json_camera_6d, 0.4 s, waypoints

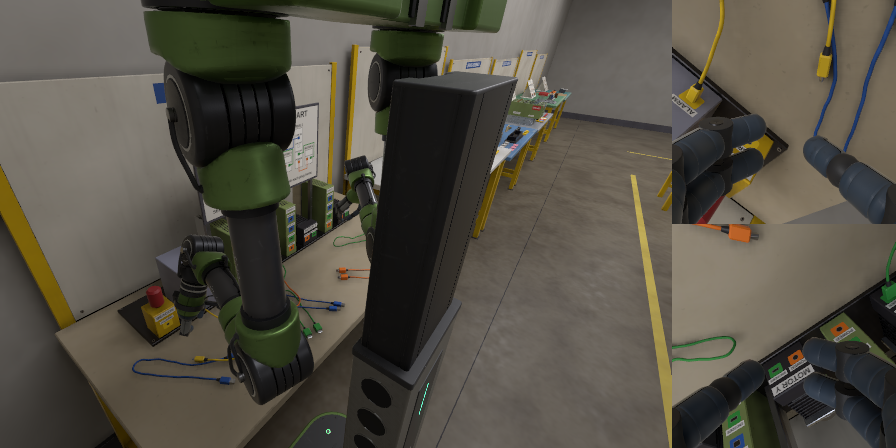R 35 -27 1252, -42 68 60, -83 -3 -55, 23, tips 0 -21 146, 12 20 147, -12 19 146. L -377 254 868, -29 62 72, -9 74 -67, 23, tips 0 20 146, 12 -19 147, -12 -19 147. Base. Camera 843, 5 -87 -50
{"right": {"position": [0.035, -0.027, 1.252], "rotation": [0.354, 0.734, -0.580, -0.835, -0.032, -0.550], "gripper": 0.023, "thumb": [0.000, -0.021, 0.146], "index": [0.012, 0.020, 0.147], "middle": [-0.012, 0.019, 0.146]}, "left": {"position": [-0.377, 0.254, 0.868], "rotation": [0.952, 0.262, 0.159, -0.091, 0.736, -0.671], "gripper": 0.023, "thumb": [0.000, 0.020, 0.146], "index": [0.012, -0.019, 0.147], "middle": [-0.012, -0.019, 0.147]}, "base": [0.000, 0.000, 0.000]}

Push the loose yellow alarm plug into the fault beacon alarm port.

{"right": {"position": [0.036, -0.028, 1.251], "rotation": [0.353, 0.734, -0.579, -0.835, -0.032, -0.550], "gripper": 0.023, "thumb": [0.000, -0.021, 0.146], "index": [0.012, 0.020, 0.147], "middle": [-0.012, 0.020, 0.146]}, "left": {"position": [-0.384, 0.339, 0.917], "rotation": [0.973, 0.222, 0.060, -0.072, 0.545, -0.835], "gripper": 0.023, "thumb": [0.000, 0.021, 0.146], "index": [0.012, -0.020, 0.147], "middle": [-0.012, -0.020, 0.147]}, "base": [0.000, 0.000, 0.000]}
